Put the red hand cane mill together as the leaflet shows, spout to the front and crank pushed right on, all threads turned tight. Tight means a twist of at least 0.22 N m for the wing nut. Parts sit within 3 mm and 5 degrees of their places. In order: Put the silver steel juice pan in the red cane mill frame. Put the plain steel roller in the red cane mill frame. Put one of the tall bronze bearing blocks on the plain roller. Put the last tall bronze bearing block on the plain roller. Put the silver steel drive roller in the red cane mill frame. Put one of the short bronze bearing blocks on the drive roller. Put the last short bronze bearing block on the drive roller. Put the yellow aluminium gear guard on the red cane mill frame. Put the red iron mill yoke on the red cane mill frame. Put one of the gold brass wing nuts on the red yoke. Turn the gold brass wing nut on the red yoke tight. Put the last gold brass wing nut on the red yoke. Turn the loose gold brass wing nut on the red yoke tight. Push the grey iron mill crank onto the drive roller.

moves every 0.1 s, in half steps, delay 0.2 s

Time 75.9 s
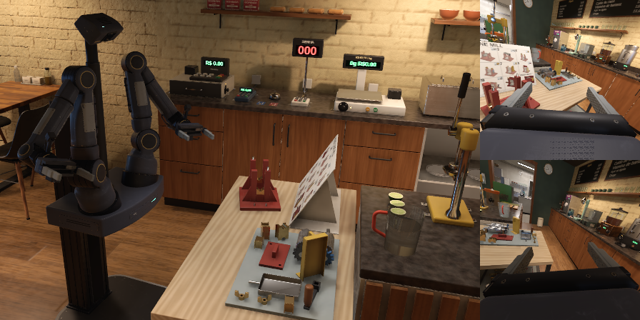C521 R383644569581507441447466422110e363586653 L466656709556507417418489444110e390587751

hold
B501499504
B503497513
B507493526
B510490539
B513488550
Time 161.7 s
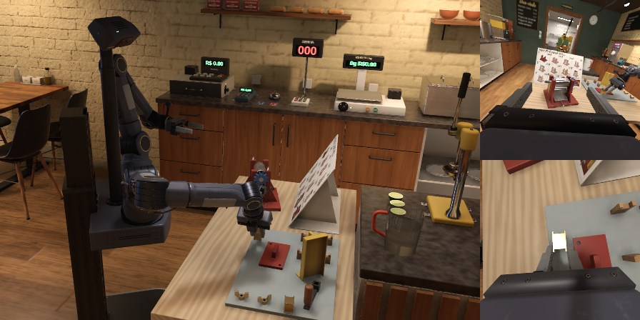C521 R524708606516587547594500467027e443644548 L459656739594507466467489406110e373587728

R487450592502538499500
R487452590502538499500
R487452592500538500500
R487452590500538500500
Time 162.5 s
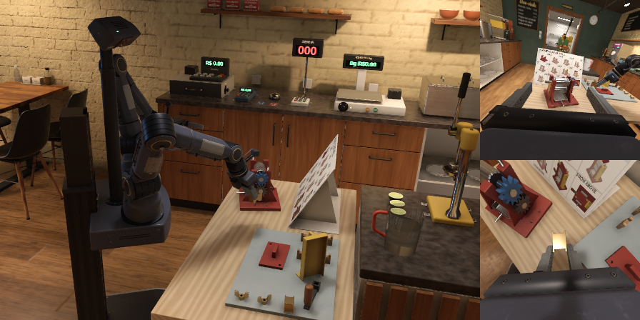C521 R519689644539587531563500422027e445607574 L459656739594507467467489406110e373587728

R489454592502538499500
R489456592502538499500
R493462588502536499500
R493464588502534499500
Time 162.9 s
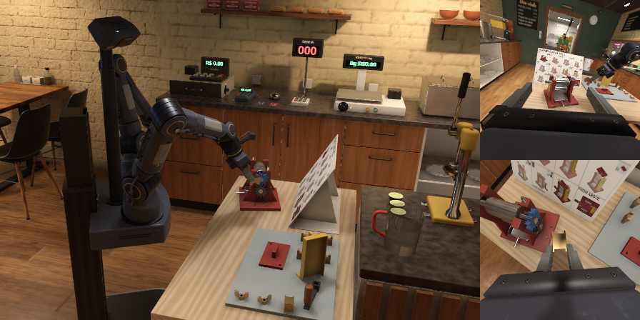C521 R517679663546587519539500408027e450599589 L459656739594507467467489406110e373587727

R494468580502530499500
R497474570501528497500
R499482555499522498500
R499486544500516500500
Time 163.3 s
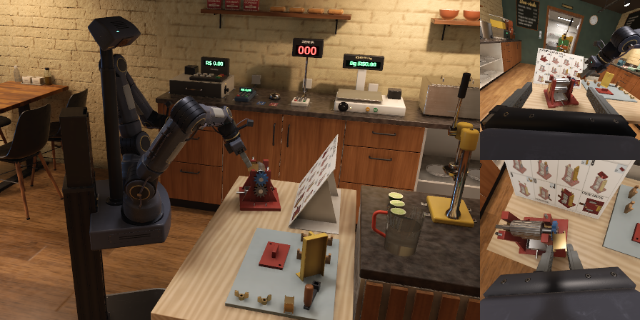C521 R516673681549587508515500401027e464601602 L459656739594507467467489406110e373587727

R500490532502512499500
R498492521502508499500
R499494511499504498500e512508513
hold
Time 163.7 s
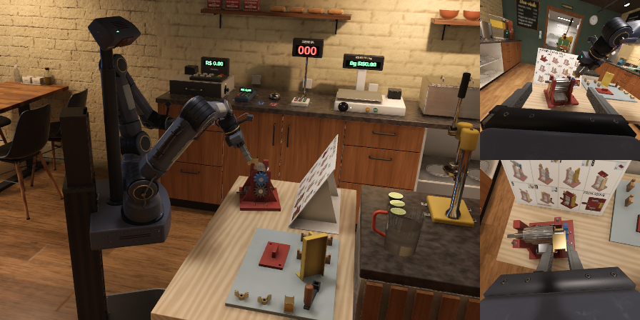C521 R516670690550587502503500400027e470603613 L459656739594507466467489406110e373587728

hold
hold
hold
R497498499
R497498497
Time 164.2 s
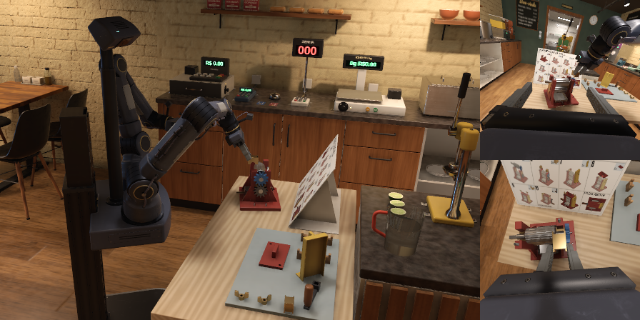C521 R516670691550586501502500400027e472604615 L459656739594507466467489406110e373587727

hold
R497498497
hold
hold
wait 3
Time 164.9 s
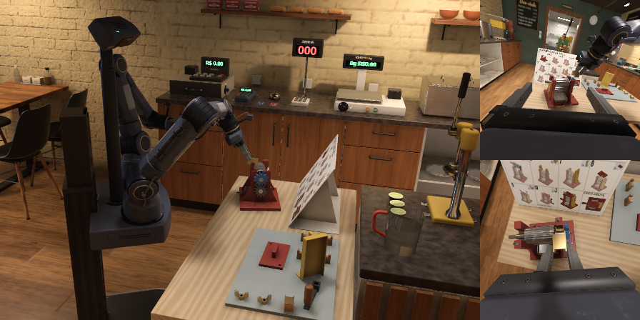C521 R516670691550586501502500400027e472604615 L459656739594507466467489406110e373587728

hold
R515502500
R531508499501500502500
R539514498
R535514499
R523516499
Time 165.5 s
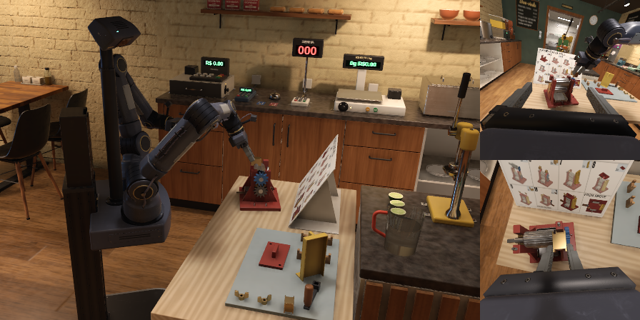C521 R521672691549587501502500400027e474605615 L459656739594507466467489406110e373587728

R508518499
R500518500
R497514499
R497510499
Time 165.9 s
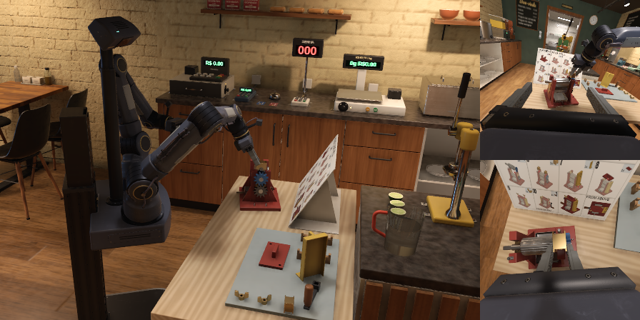C521 R525676691549587501502500400027e477608616 L459656739594507466467489406110e373587727

R499510498
hold
R497500499
hold
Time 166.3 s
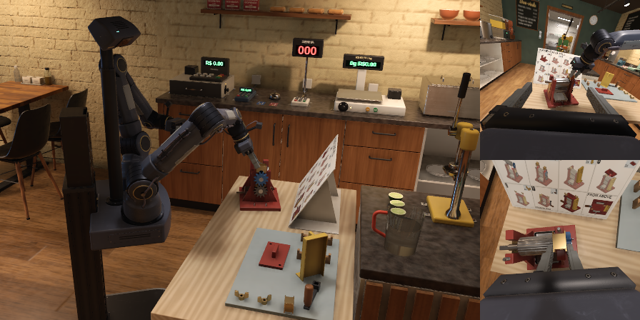C521 R525679691549587501502500400027e478609616 L459656739594507466467489406110e373587727

hold
R497502499
R497510499
R497514499
R497512499
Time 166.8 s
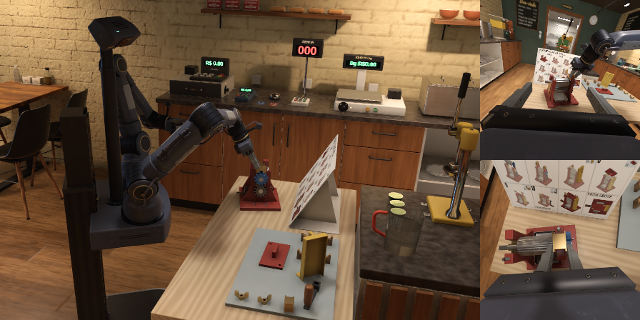C521 R525679691549587501502500400027e478609617 L459656739594507466467489406110e373587727

R497512499
R497512499
R497508499
hold
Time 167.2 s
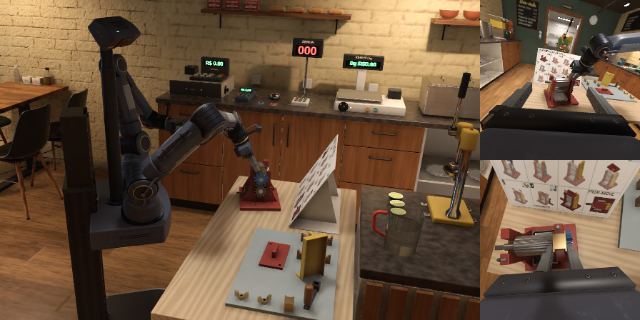C521 R525683691550587501502500400027e479610617 L459656739594507466467489406110e373587727

hold
hold
R497498499500500500511
hold
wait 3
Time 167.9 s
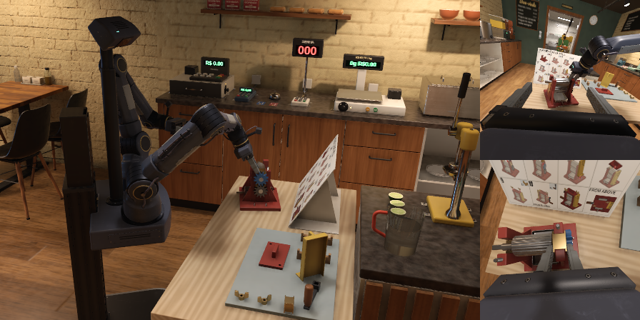C521 R525684691549587501502500400027e479610617 L459656739594507466467489406110e373587727

hold
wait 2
R489478497
R479458492500502500500
R485456471502510499500
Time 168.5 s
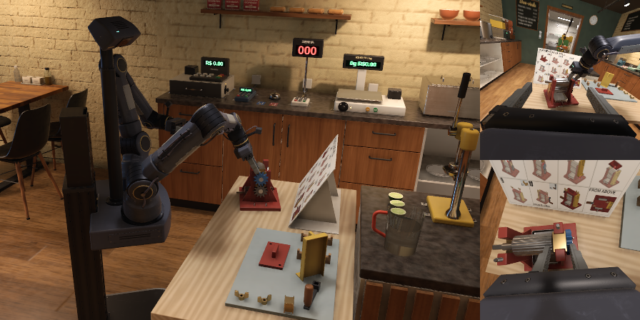C521 R525684691549587501502500400038e479610617 L459656739594507466467489406110e373587728

R499466446500520500500
R511480417500528500500
R516488398500532500500e467484450
R517494388500532500500
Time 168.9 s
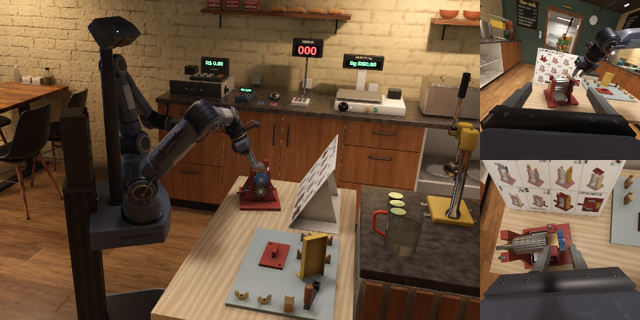C521 R523676685550587498495500400038e473606613 L459656739594507466467489406110e373587728

R516498386500534500500
R516502386500534500500
R516502386498534501496
R514504386498534501500
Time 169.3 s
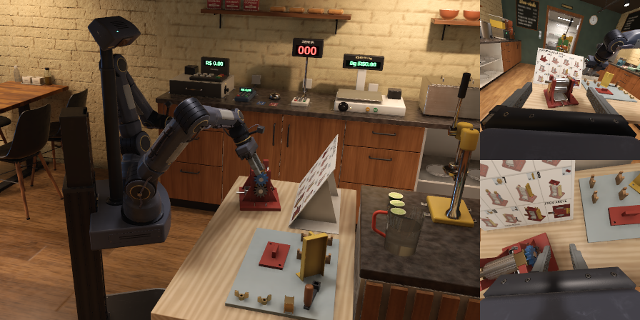C521 R527675662548587487471501404038e465602603 L459656739594507466467489406110e373587728

R515504388500534500500
R515504390500534500500
R515506388500536500500
R513508389498534501500e487502479
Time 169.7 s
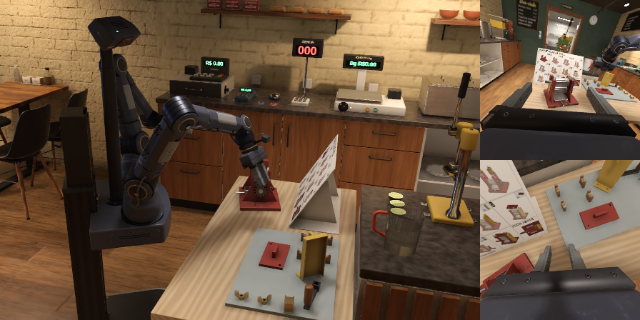C521 R531676637542587475448501415034e457599596 L459656739594507466467489406110e373587728

R513508391497534499500e491506480
R513508391499534498500
R515508388500534500500
R513510389498534501500
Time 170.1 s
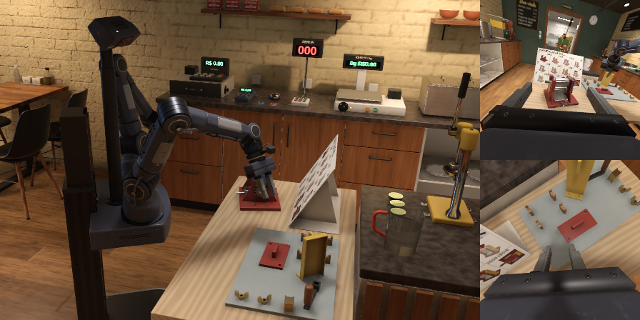C521 R534678614534587465428500431034e454599592 L459656739594507466467489406110e373587728

R513512391498534501500
R513512391500534500500
R512512393499534498500
R512512391497534499500
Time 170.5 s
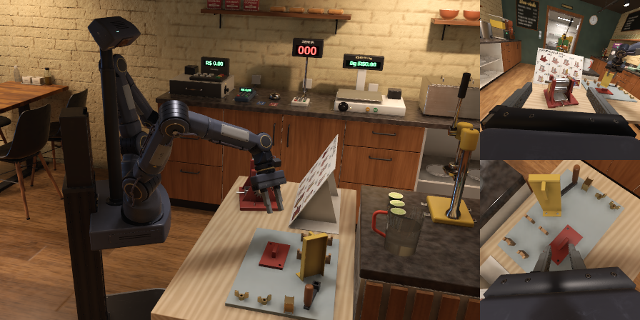C521 R538680589524587457413500451034e455602589 L459656739594507466467489406110e373587727

R513514391498534501500
R513516395500532500500
R511516396499532498500e533542473
R512518393499534498500
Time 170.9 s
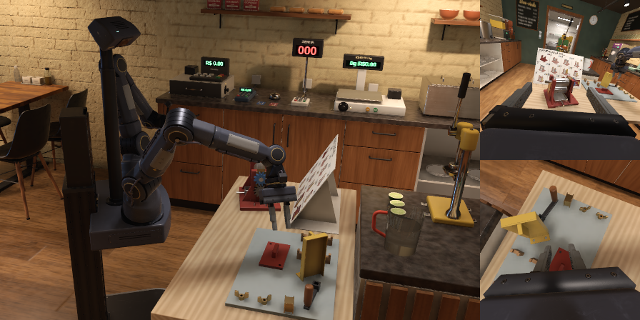C521 R541684566512587452403500475034e460607585 L459656739594507466467489406110e373587727

R513520397500534500500
R512524400498534501500
R510530407497530499500
R507540431497524499500
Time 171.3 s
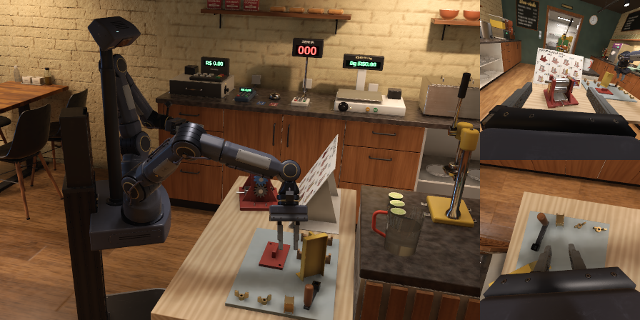C521 R544688543500587451400500500034e468618580 L459656739594507466467489406110e373588727

R503550457497516499500
R499550484
R497542497
R499524503500500500500
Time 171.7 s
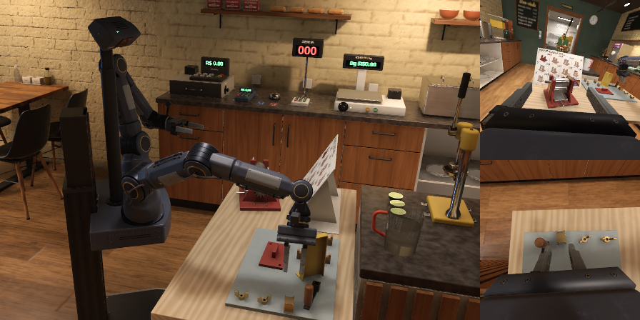C521 R546697528491587451402500519034e477631577 L460656739594507466467489406110e373588727

hold
hold
hold
hold
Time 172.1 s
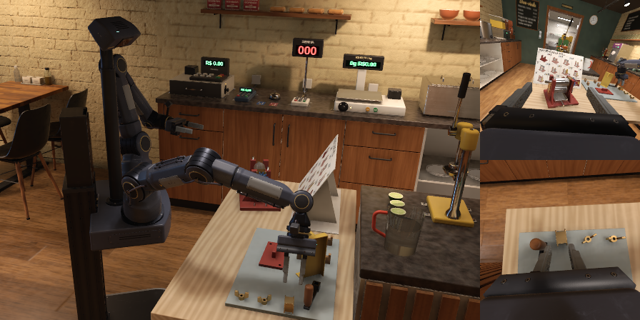C521 R546703527490587451402500520034e478634576 L460656739594507466467489406110e373588727

hold
R499496503
hold
R497496503
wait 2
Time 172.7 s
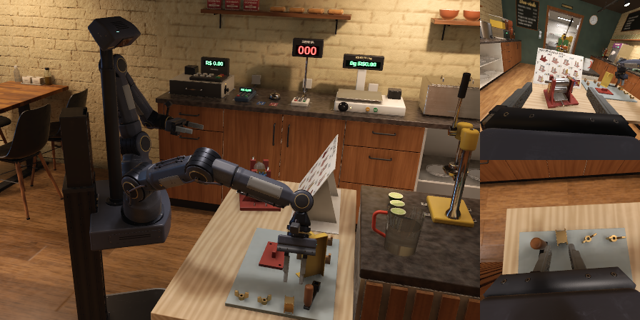C521 R546703527490587451402500519034e478634576 L460656739594507466467489406110e373588727

hold
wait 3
R494514495500496500500
R489532491500492500500
R488540489500492500500
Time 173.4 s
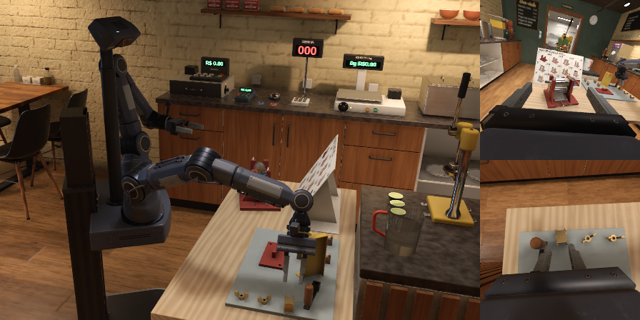C521 R546703527490587451402500519034e478633576 L460656739594507466467489406110e373588727

R490534488499494498500
R493530490
R494524489
R496512495
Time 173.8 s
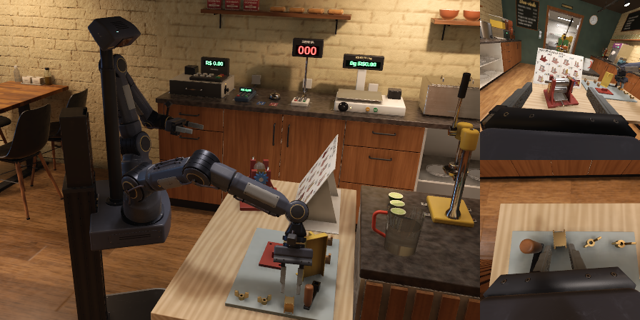C521 R544712525493587451401500514034e477634574 L460656739594507466467489406110e373588727

hold
R498496501
R498496501500500500466
hold
hold
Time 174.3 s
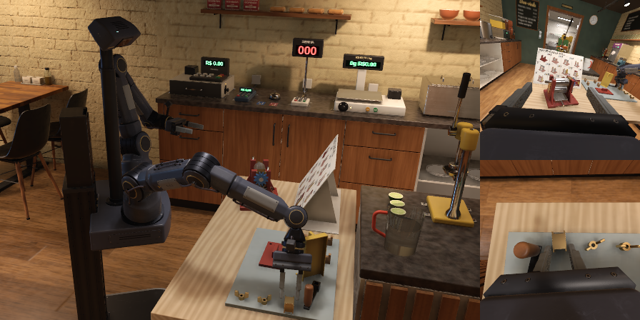C521 R544714523493587451401500514034e477636573 L460656739594507466467489406110e373588727

hold
hold
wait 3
R498476501
R498456501
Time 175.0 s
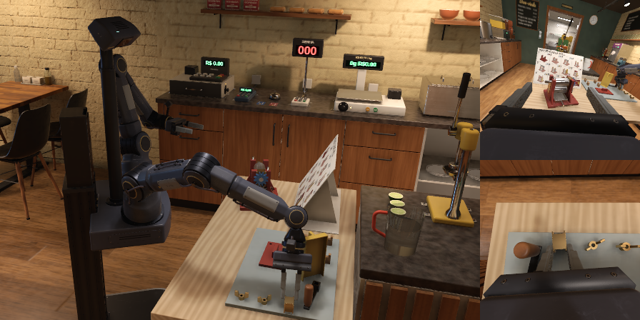C521 R544714523493587451401500514027e477636573 L460656739594507466467489406110e373588727

R498442501
R497444503500498500500
R498440507500494500500
R496436514498490501500
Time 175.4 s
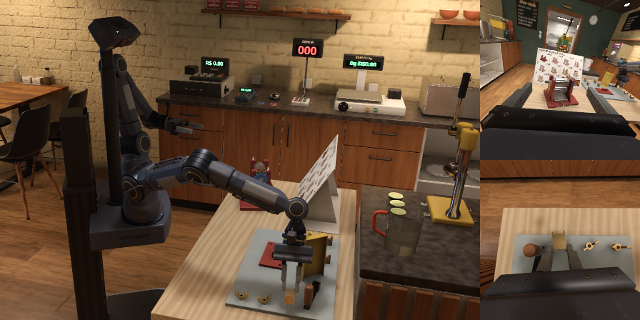C521 R544706523493587451401500514027e476633573 L459656739594507466467489406110e373588727

R494426533498484501500
R489422558500478500500
R487428578500476500500
R484440589500474500500
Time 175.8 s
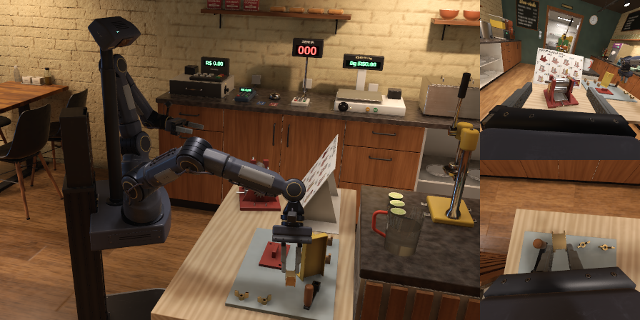C521 R543692529498587450400500504027e471625575 L460656739594507466467489406110e373588727

R483448598500474500500
R482456600500474500500
R481462607500474500500
R481468605500474500500
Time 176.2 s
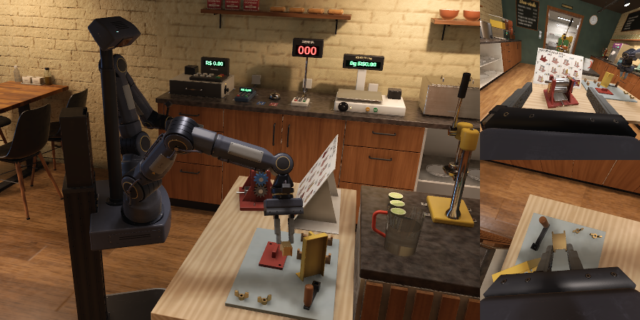C521 R540680548508586450401500485027e461611581 L460656739594507466467489406110e373588727

R482472607500474500500
R482476607500474500500
R483478606501476502500
R482480609501474502500
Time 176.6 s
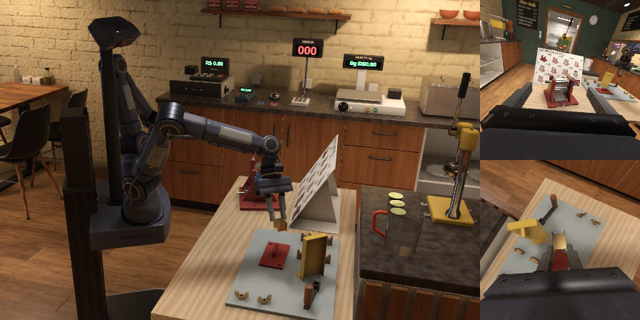C521 R536674570517586452406500466027e453602587 L459656739594507466467489406110e373588727

R482482607502474499500
R480484609502474499500e488490510
R481484611500474500500e498494507
R482488607500474500500
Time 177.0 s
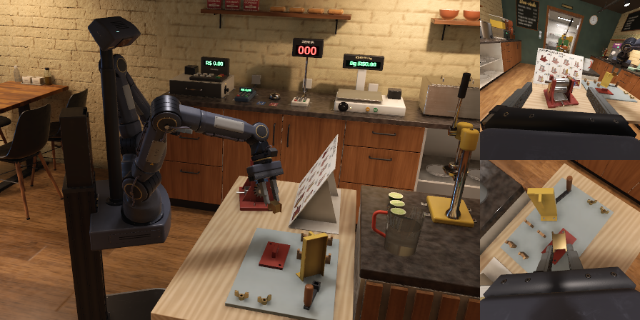C521 R533670593526587457415500448027e448598591 L459656739594507466467489406110e373588727

R484488608500474500500
R482488607500476500500
R481490611500474500500
R482492609500474500500
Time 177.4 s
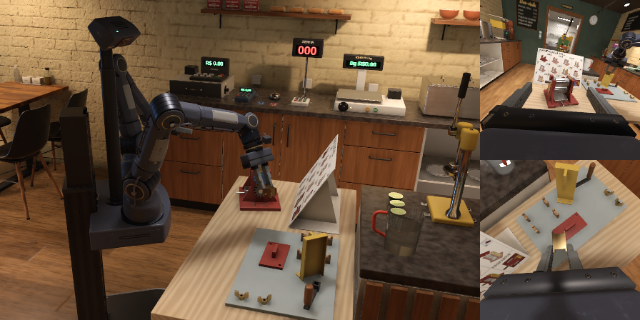C521 R529668617534587463426500432027e449597593 L459656739594507467467489406110e373587728

R483492606500474500500
R482494609502474499500
R481494611502474499500
R481494611500474500500e549516535
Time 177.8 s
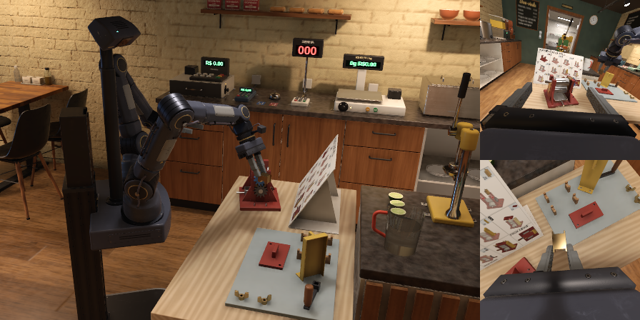C521 R526666640540587470441499419027e454597597 L459656739594507467467489406110e373587728

R481496611500474500500
R481498611500474500500
R482498609499474498500
R482498609502474499500
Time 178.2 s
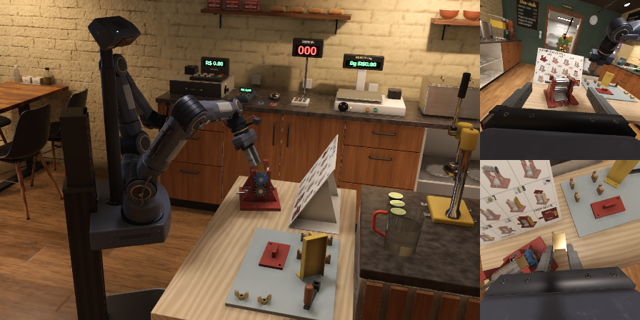C521 R522666665545587478457500410027e464601605 L459656739594507467467489406110e373587728

R483500610502474499500
R482500609500474500500e536524566
R483502604499474498500e532526567
R484504602502476499500
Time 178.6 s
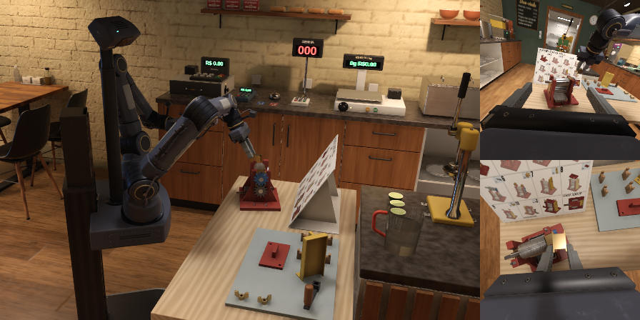C521 R519666688548587487475500403027e473604618 L459656739594507467467489406110e373587728

R487506590502478499500
R491506576502482499500
R495506564501484497500
R497508551499486498500
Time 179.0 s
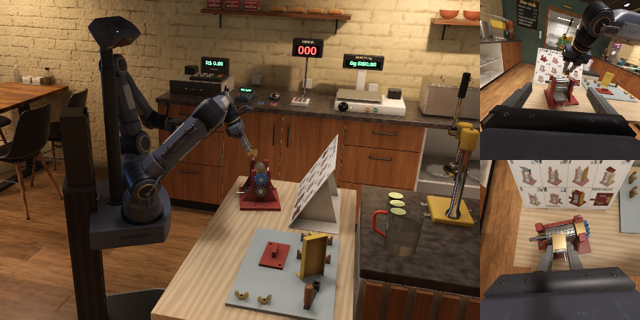C521 R516668709549587496492500400027e478609633 L459656739594507467467489406110e373587728

R499506536500490500500
R499506523500494500500
R499502511
R498500501502498499500
